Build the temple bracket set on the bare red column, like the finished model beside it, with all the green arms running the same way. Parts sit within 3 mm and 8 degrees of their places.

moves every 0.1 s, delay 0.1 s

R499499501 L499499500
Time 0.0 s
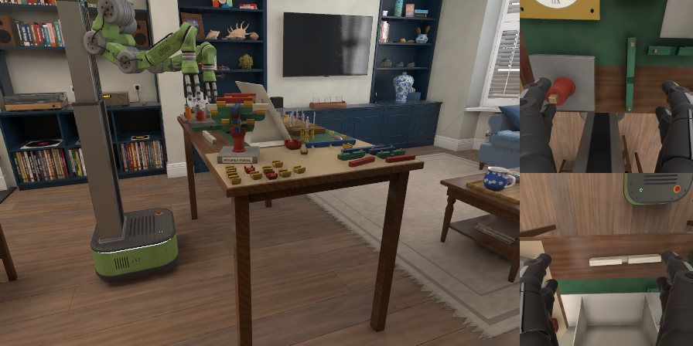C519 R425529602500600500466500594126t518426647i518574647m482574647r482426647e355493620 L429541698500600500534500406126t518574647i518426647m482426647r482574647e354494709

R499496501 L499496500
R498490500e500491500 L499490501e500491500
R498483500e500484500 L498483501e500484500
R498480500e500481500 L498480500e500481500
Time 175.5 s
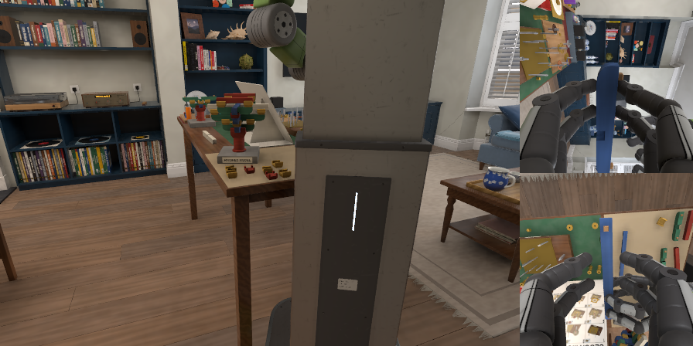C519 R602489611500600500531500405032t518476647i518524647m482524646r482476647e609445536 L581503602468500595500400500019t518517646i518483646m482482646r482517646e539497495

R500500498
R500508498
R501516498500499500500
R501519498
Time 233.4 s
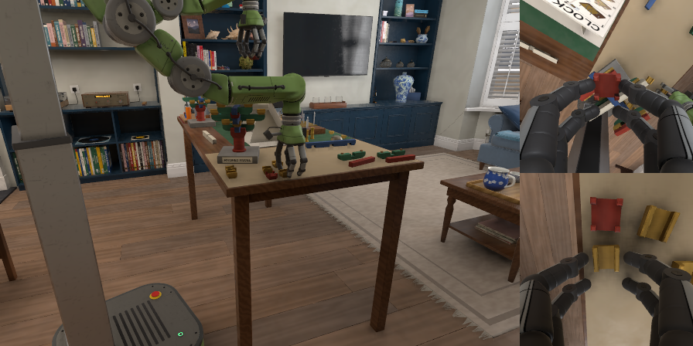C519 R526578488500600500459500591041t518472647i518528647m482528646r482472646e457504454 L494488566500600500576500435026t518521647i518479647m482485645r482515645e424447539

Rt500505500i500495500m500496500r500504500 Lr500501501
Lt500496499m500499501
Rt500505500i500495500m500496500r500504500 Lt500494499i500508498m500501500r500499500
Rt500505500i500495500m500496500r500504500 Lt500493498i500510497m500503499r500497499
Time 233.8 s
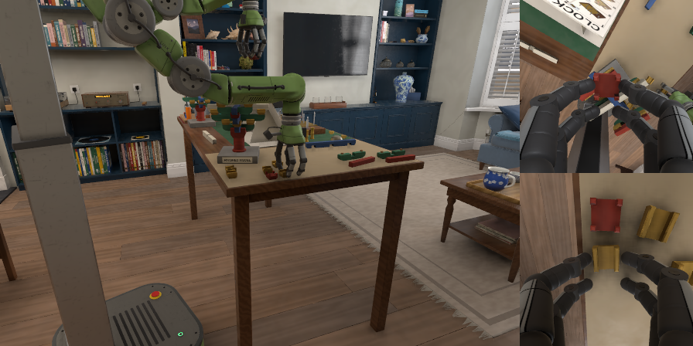C519 R526578488500600500459500591032t518476646i518524647m482525646r482475646e457504454 L494488566500600500576500435026t518521647i518479647m482484645r482516645e424447539

Rm500496500r500504500 Li500509497
Rt500499500i500499500m500496500r500504500 Lt500495498i500508498m500501500r500500499
Rt500503499i500495498m500497499r500503499 Lt500496499i500506499m500498501r500503501
Rt500507498i500489497m500493498r500507498 Lt500497499i500505499m500496501r500504501
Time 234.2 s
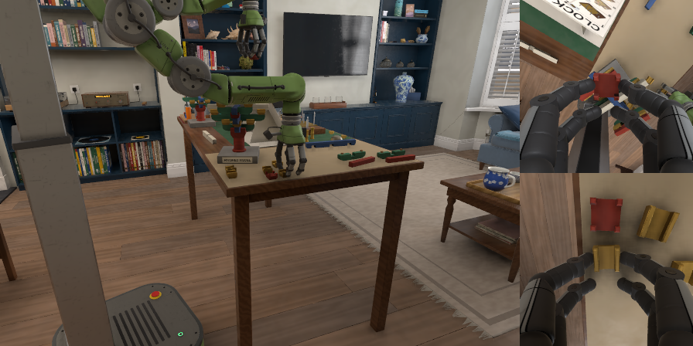C519 R526578488500600500459500591028t518478647i518522647m482520646r482479646e457504454 L494488566500600500576500435026t518521647i518479647m482487644r482514644e424447539

Ri500490497m500493498r500507498
Rt500508497i500489497m500493498r500507498
Lt500496499i500507498m500500501r500499500
Lt500494498i500509497m500503499r500497499
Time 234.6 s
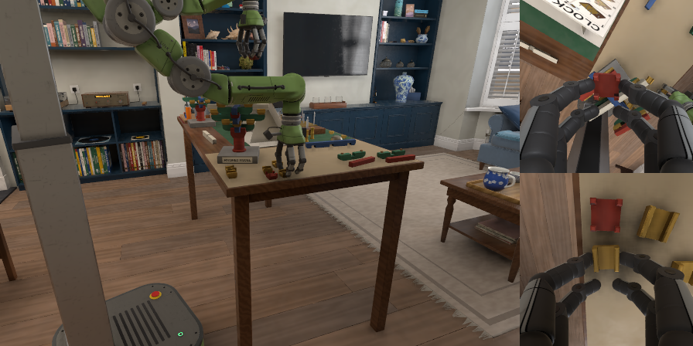C519 R526578488500600500459500591026t518480646i518521646m482513644r482486644e457504454 L494488566500600500576500435027t518521647i518479647m482483645r482517645e424447539

Rt500507498r500501500 Li500510497m500504499r500496499
Li500509497m500503499r500498499
R499498500 Li500508498m500501500
R499489501500501500500 Lt500495499i500507498m500499501r500501501
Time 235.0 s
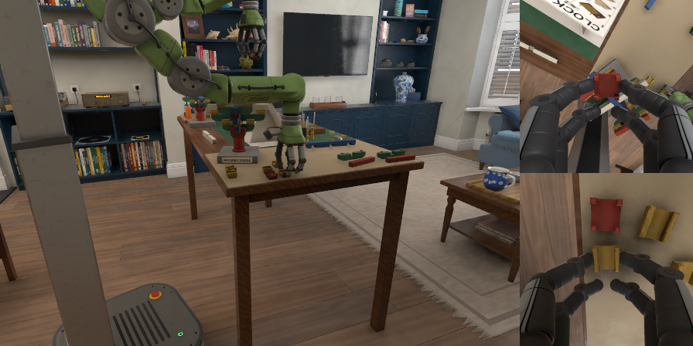C519 R526578488500600500459500591026t518480646i518521646m482512644r482488644e457504454 L494488566500600500576500435026t518521647i518479647m482486645r482514644e424447539

R498477503500503500500i500491497m500501500r500498500 Lr500502501
R498463508500507500500i500492498m500502501r500498501 Lt500496499i500506498m500498500
R497453513500511500500t500506498r500497501 L498499500m500498500r500502500
R498445518500515500500 Lt500497499i500505499m500497500r500503501
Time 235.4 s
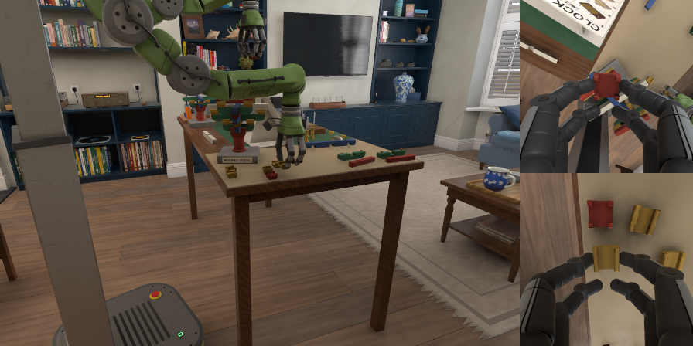C519 R526566490500600500466500594026t518480646i518521646m482513644r482486644e457501455 L494488566500600500576500435026t518521647i518479647m482485645r482515645e424447539

R498442521499517500500r500499500 Li500504499
R498441523499518501500 Li500505499r500501501
R497440523500518501500 Lt500495499i500507498m500502500r500498500
R497440523500519501500 Li500508498r500497499
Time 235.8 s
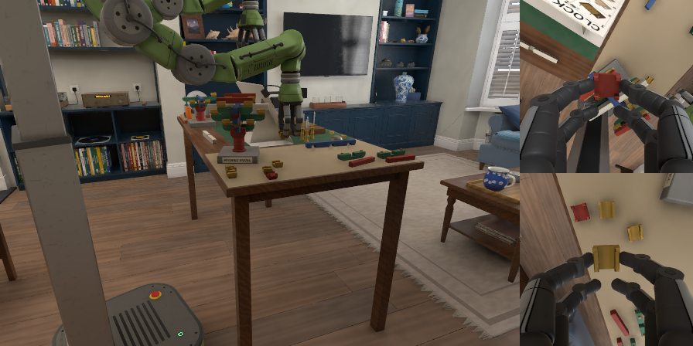C519 R526542499500600500490500600026t518480646i518521647m482514645r482485644e461493460 L494488566500600500576500435027t518521647i518479647m482482646r482518646e424447539

R497440523500519500500
R497441524500519500500 Li500507498r500500499
R497442523500518500500 Lt500496498i500505498m500499500r500502500
R498448520500516501500 Lt500497499i500504499m500498501r500503501
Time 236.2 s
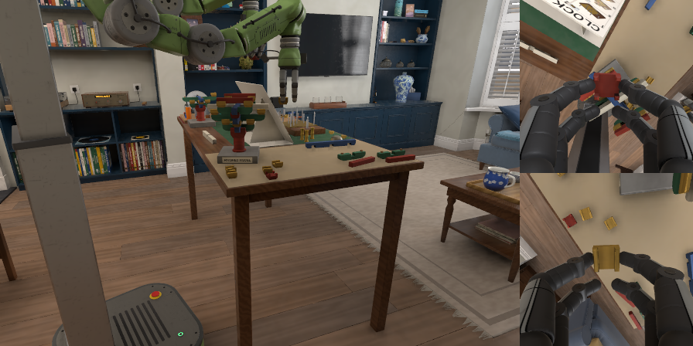C519 R526516509501600500519500598026t518480646i518521647m482514645r482485644e467478468 L494488566500600500576500435026t518521647i518479647m482485645r482515645e424447539

R498456516500514501500 Lm500497501r500503501
R498467512500511500500 Lt500496499i500506499m500499500r500501500
R497477508500507500500 Li500507498m500501499r500499499
R498488503
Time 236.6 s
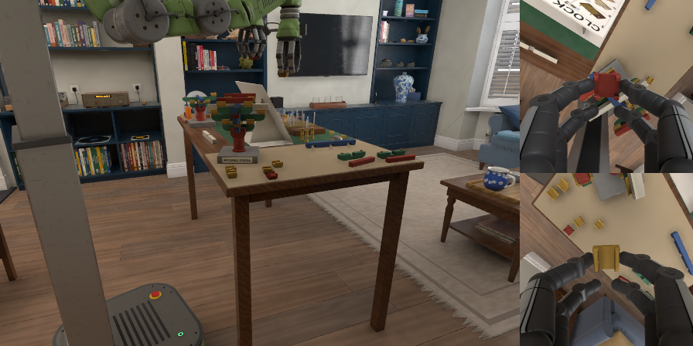C519 R526500516500600500537500593026t518480646i518521647m482514645r482485644e468464472 L494488566500600500576500435027t518521647i518479647m482483646r482518646e424447539

hold
Lt500495498i500507498m500501500r500498500
Lt500494498i500508498m500502500r500497500
R498499500
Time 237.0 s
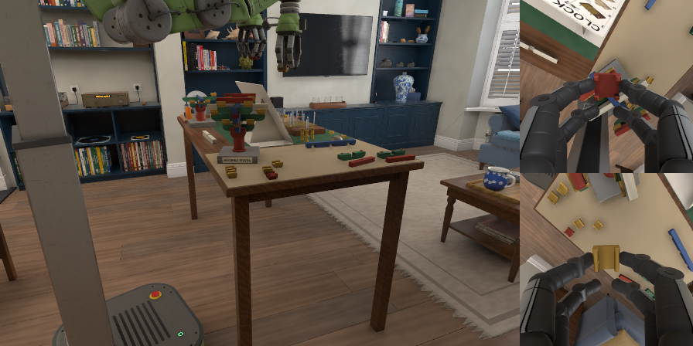C519 R526498516500600500538500592026t518480646i518521647m482514645r482485644e469463472 L494488566500600500576500435026t518521647i518479647m482484645r482516645e424447539

R498499500 Lm500502499
Lm500501500r500501500 B501501500
Lt500496499i500507498m500499500 B504506502
Li500506499m500498501r500502501 B509513504
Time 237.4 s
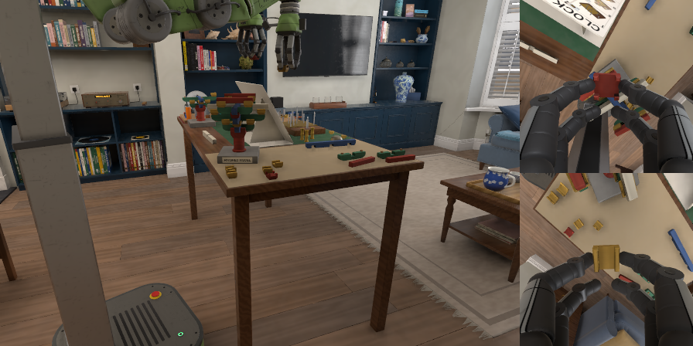C519 R525498517500600500538500593026t518480646i518521647m482514645r482485644e469463473 L494488566500600500576500435026t518521647i518479647m482486645r482514645e424447540

Lm500497501r500502501 B514521506
Lt500496499i500505499 B519527508
Lt500497499r500502500 B523534511
Li500504498m500498500 B527540513
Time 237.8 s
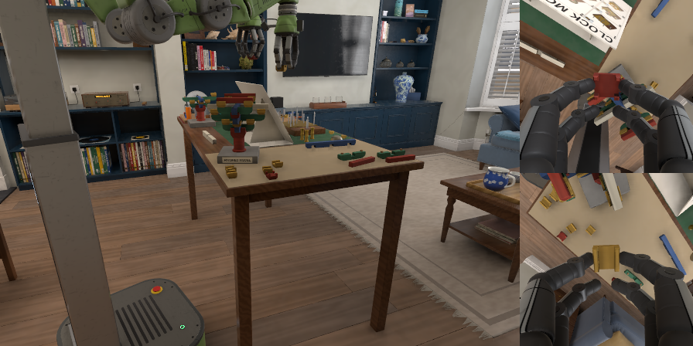C519 R524498531500600500536500593026t518480646i518521647m482514645r482485644e468463489 L491488580500600500577500437027t518521647i518479647m482483646r482516646e421448555

Lr500502500 B530544514
Ri500490497r500501500 Li500505498m500499500r500501500 B533548514
Lt500494499i500509498m500504499r500496499 B535552516
Lt500492498i500512497m500507498r500493498 B537555517
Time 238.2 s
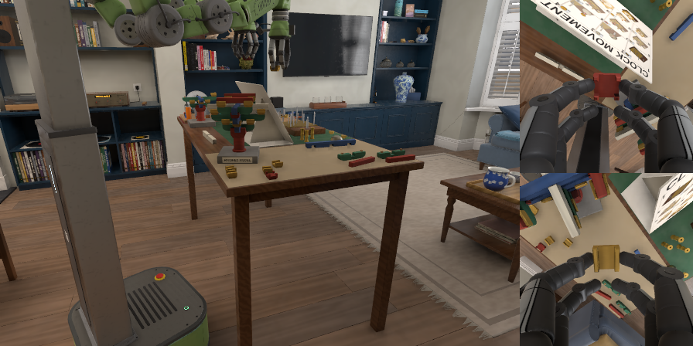C519 R519498561500600500532500595026t518480646i518521647m482514645r482485644e464463517 L484488609500600500580500440027t518521647i518479647m482482646r482518646e415447582

Lm500507498r500493498 B539557518
Li500510497m500503499r500497499 B539558518
Lt500495498i500508497m500498500r500502500 B540558518
Ri500491498r500499500 Lt500496498i500506498m500496501r500504501 B539557518
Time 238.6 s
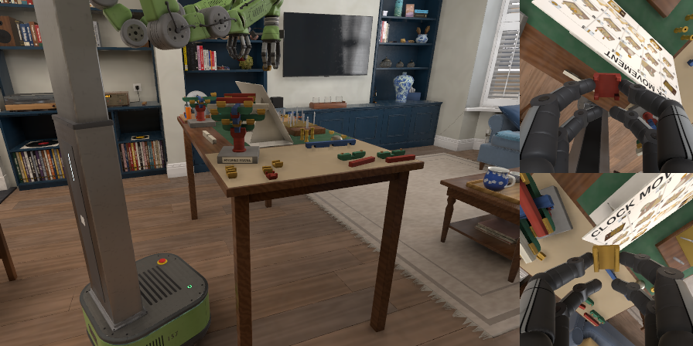C519 R511498599500600500527500596026t518480646i518521647m482514645r482486644e459463552 L474488644500600500583500445026t518521647i518479647m482488644r482512644e406447613

Lt500496499i500505499m500495502r500505502 B538556517
Lt500497499i500504499 B536554517
Lt500494498i500507498m500501500r500499500 B535551516
Ri500492497m500501500 Lt500495498m500501499r500499499 B532547515
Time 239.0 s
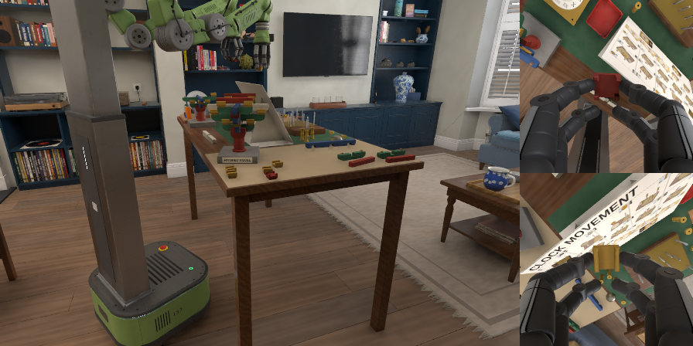C519 R503498631500600500522500597026t518480646i518521647m482514645r482485644e454463577 L463488674500600500586499448027t518521647i518479647m482484646r482516646e399447636

Li500507498 B529543513
Lt500496499i500506498m500499500r500501500 B525537511
Ri500491498 Lt500495499i500508498m500501500r500499500 B521531509
R500499495501501500500t500507498i500489497m500498499r500502499 Lt500493498i500511496m500503499r500497499 B517525508
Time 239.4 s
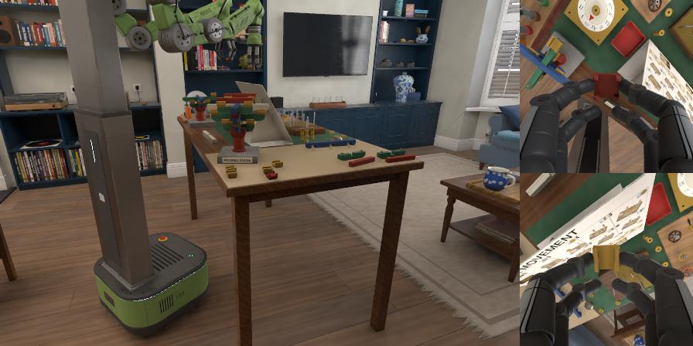C519 R493498661500600499518501598026t518480646i518521646m482515645r482485644e446463606 L452488703501600499588499452027t518521647i518479647m482485645r482515645e389447663

R501499495m500497499 Li500511497m500504499r500496499 B513518506
Li500510497m500502499r500498499 B508511504
R501499496m500499500 Lt500494498i500508497m500499500r500501500
Lt500495499i500507498m500498501r500502501
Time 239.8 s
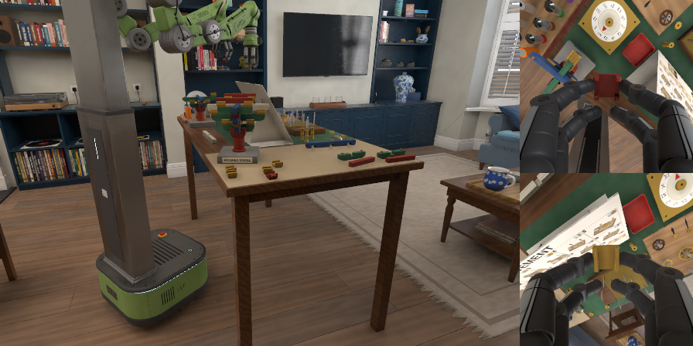C519 R489498671500600500517500598026t518480646i518521647m482512644r482487644e444463614 L447488712501600499589499454026t518521647i518479647m482488644r482512644e386447670

Lt500496499i500506498m500497501r500503501
Rt500506498i500491497m500501500r500499501
Rm500502500
Rr500498501 Li500506499r500502501
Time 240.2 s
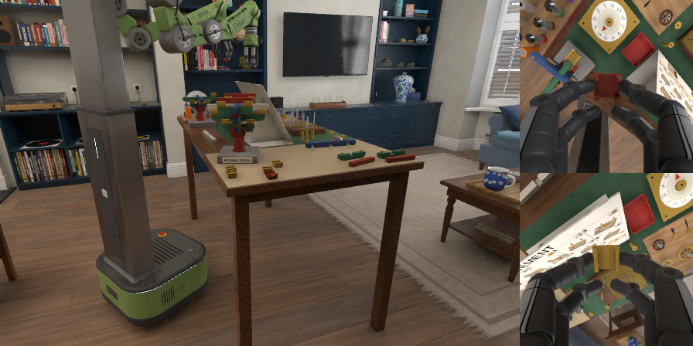C519 R490498669500600500517500598026t518480646i518521647m482513644r482486644e444463614 L448488711500600500589500454027t518521647i518479647m482485645r482515645e386447670

Ri500492498m500502501 Lr500501500
Lt500495498i500507498r500499500
Rt500507498i500490497m500499500r500501500 Lr500499500
hold
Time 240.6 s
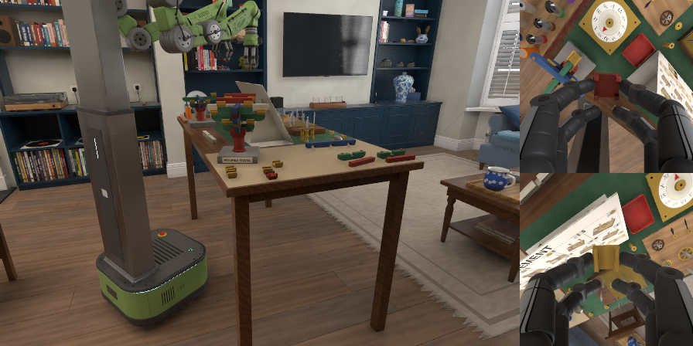C519 R490498671500600500517500598026t518480646i518521647m482515645r482485645e444463614 L448488712500600500589499454026t518521647i518479647m482485645r482516645e386447670

R497499499 L497499499m500501500
R488502504500498500500 L489503506500497500500t500494498i500509497m500502499r500498499
R477505510500496500500t500506498i500491497m500501500r500499500 L478507515500494500500
R464507516500495500500 L465509523500491500500
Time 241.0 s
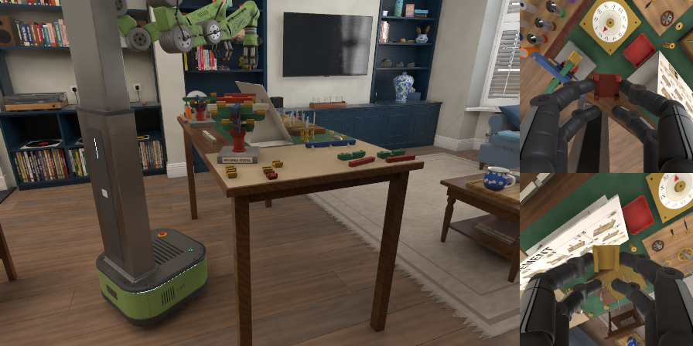C519 R487499671500600500515500599026t518480646i518521647m482513644r482486644e442464614 L445489713500600500590500456026t518521646i518479647m482486645r482515645e383449671

R454509521500494500500t500505499i500492498m500502501 L454509528500489500500m500501500
R448510523500492500500 L448509530500488500500t500493498i500510497m500502500r500499500
R447511523500492500500t500506498i500491497m500499500 L447508531500487500500r500498500
R448513522500492500500m500499500 L448507530500487500500r500499500
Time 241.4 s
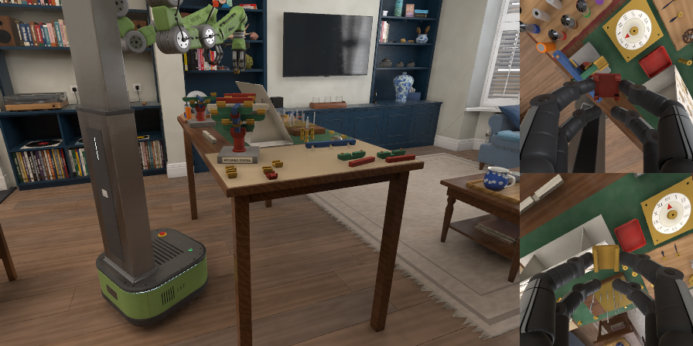C519 R468503682500600500505500600026t518479647i518521647m482515645r482485644e433469618 L427493727501600500596499472026t518521646i518479647m482487644r482513644e372453675

R449515522500492500500t500506498i500492498m500500499r500499500 L448506529500487501500i500509497m500499500
R449516521501492500500t500505498i500493498m500501500 L448504528500487501500t500494499i500508498r500501501
R449517521501492501500 L447503527500486501500t500495499i500507498m500497501r500502501
R449519520500492501500t500506498i500492497 L446501526501486500500r500503501
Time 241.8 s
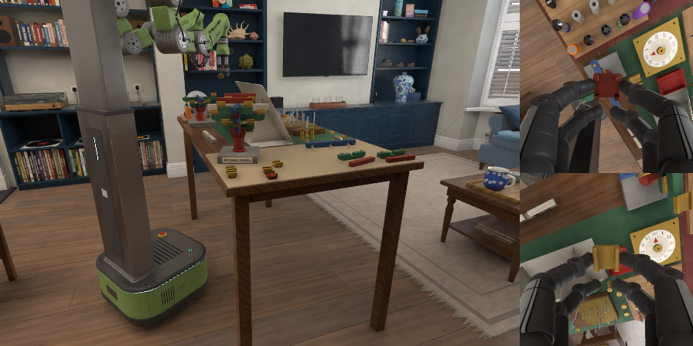C519 R446510693501600500493500600026t518479647i518521647m482515644r482484645e425476624 L405496741501600499600499492026t518521647i518479647m482487644r482513645e362455680

R449519520501492500500t500507498i500490497m500498499r500502499 L445500525501487500500t500496498i500506498m500497501r500503500
R450519519501492500500t500508498i500489497m500497499r500503499 L444499522500487501500t500497499i500504499m500497501r500504501
R450520519501492501500 L443497521500487501500m500497501
R451520519501492501500 L443496519500487501500t500495499i500506498m500499500r500500499
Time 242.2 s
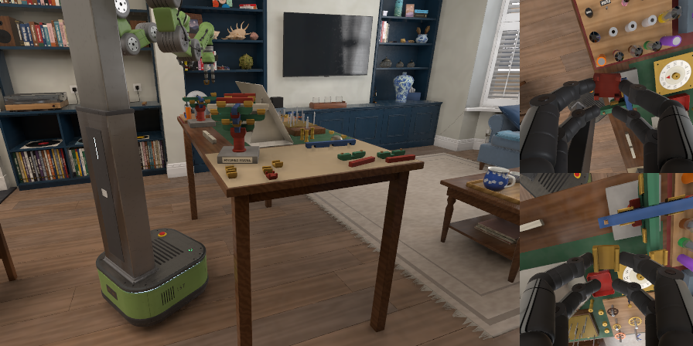C519 R424519703501600499481501598026t518480647i518521646m482513644r482486644e416481631 L381496753501600500599499512027t518521647i518479647m482484645r482516646e352455684

R453520518501492500500 L444494517500487501500t500493498i500509498m500504499r500496499
R458517516501493500500t500506498i500491497m500501500r500499500 L444492516501486501500i500510497
R464514513501494501500t500505499i500492498m500503501r500497501 L443492516501486501500
R474510509501496501500t500504499i500493498m500504501r500496501e493497506 L443491515500487500500i500509498m500501500r500499500e477498517
